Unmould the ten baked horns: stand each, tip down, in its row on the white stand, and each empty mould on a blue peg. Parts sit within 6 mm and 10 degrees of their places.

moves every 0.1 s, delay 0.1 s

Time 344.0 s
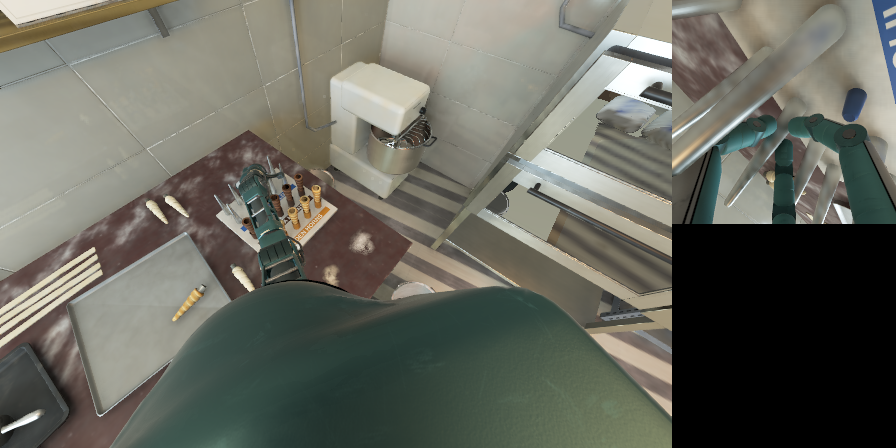C560 R419674396454581535478528406015t500483652i512507651m485509652e471625300

Rt500499500i501501500m499501500
Rt500498500i502501500m498501500
Rt500497500i503502500m498501500
Rt500497500i503502500m497502500
Rt500496500i505503501m496503500
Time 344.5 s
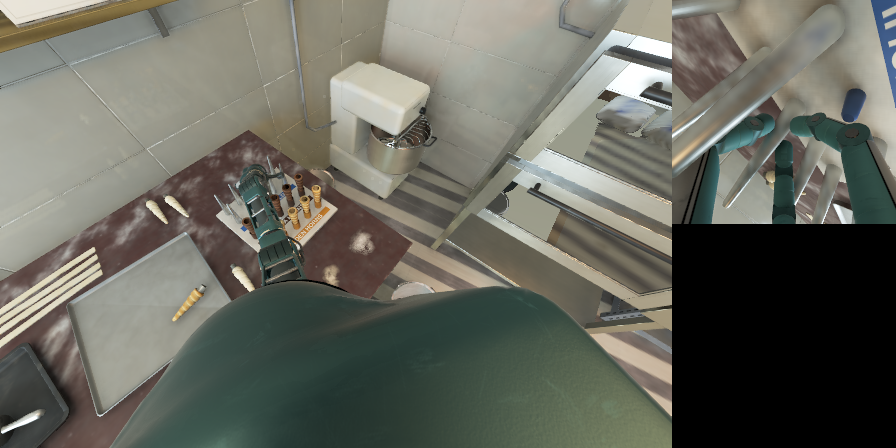C560 R419674396454582535478528406021t500480652i514508651m483510653e471625300

Ri505503501
Rt500498500i505503501
Rt500499500i503502501
R503495498500501500500t500499500i502501501
R510488494
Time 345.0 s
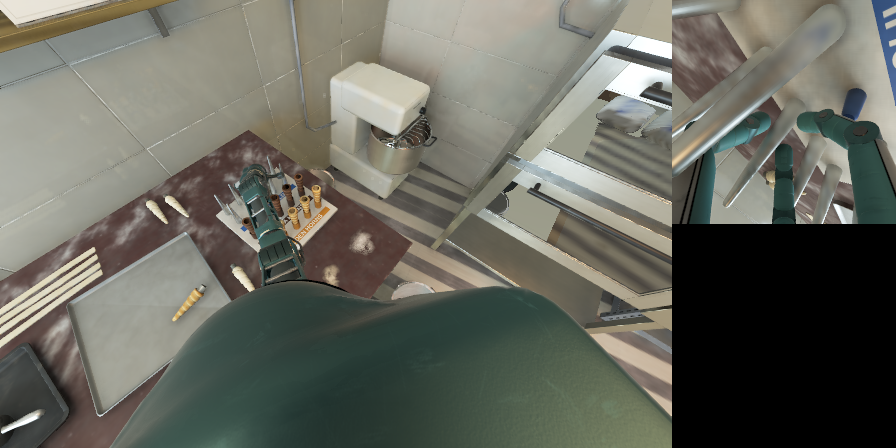C560 R419673395454582535478528407031t500476652i520512652m479512653e471625300

R514479489t500494500i505503500m495503500
R512470487t500489500i510506500m490506500
R504462488501499501500t500488500i511507500m489506500
R493458490503499501500t500492500
R482458489503499500500
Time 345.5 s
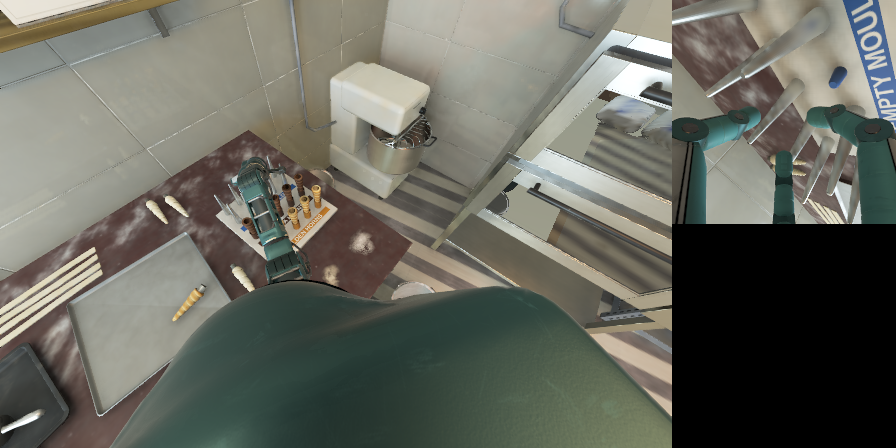C560 R423658390453581536478529407054t500464652i530517652m470517653e474630295

R474460487502498500500
R469466481501498501500
R467477473500497501500
R467488466499496500500
R468498462497496499500
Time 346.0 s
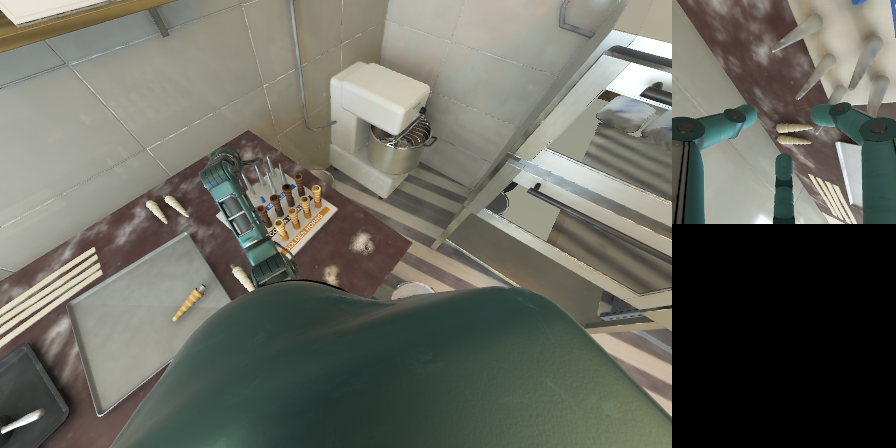C560 R408641379451579537481531407059t500462652i533519652m467519653e467629293

R470506460496496498500
R473512459495496497500
R476516458494496497500
R479518458493496496500
R482519457493496495500
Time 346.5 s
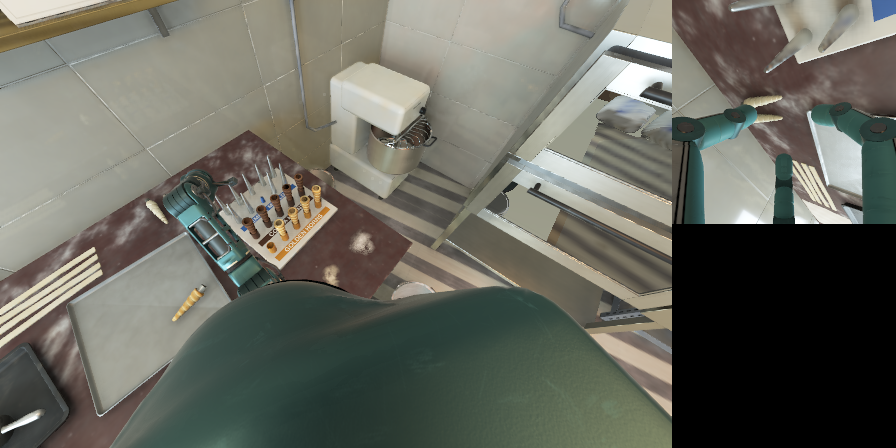C560 R393646357453584526489524404059t500462652i533519652m467519653e461631284

R484519456493497495500
R487519454493497495500
R490519453493497494500
R492517453493497494500
R495516453493497494500
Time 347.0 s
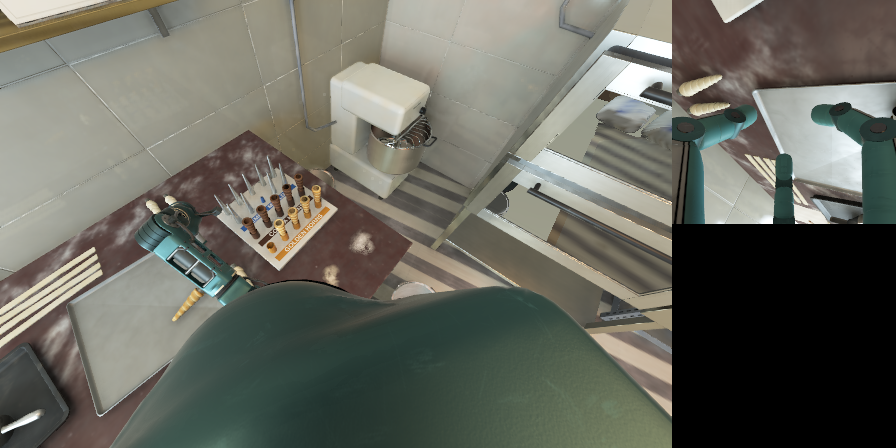C560 R386657332460591513496512401059t500462652i533519652m467519653e458634275

R497515452494497494500
R499514451494497493500
R500515451494498493500
R502515452495498493500
R503516455495498493500
